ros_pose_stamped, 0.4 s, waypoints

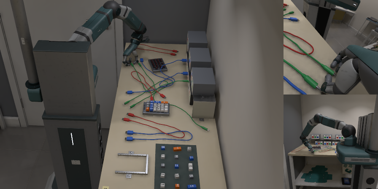R 437 -261 -4, -30 -20 -93, -56 83 0, 12, tips 17 28 106, 17 66 107, 6 43 74. Base. Camera -1439 -417 1184, 80 4 -60, 5 -100 0
pose: {position: {x: 0.4369, y: -0.2613, z: -0.0035}, orientation: {x: 0.286, y: -0.941, z: 0.052, w: 0.174}}
gripper: {position: 0.0115}
thumb: {thumb_x: 0.0168, thumb_y: 0.0282, thumb_z: 0.1063}
index: {index_x: 0.0174, index_y: 0.0661, index_z: 0.1075}
middle: {middle_x: 0.0063, middle_y: 0.0433, middle_z: 0.0742}
base: {forward: 0.0000, left: 0.0000, turn_left: 0.000}

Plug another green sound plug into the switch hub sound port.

pose: {position: {x: 0.4320, y: -0.2635, z: -0.0046}, orientation: {x: 0.282, y: -0.942, z: 0.052, w: 0.174}}
gripper: {position: 0.0122}
thumb: {thumb_x: 0.0178, thumb_y: 0.0272, thumb_z: 0.1063}
index: {index_x: 0.0170, index_y: 0.0661, index_z: 0.1073}
middle: {middle_x: 0.0062, middle_y: 0.0433, middle_z: 0.0740}
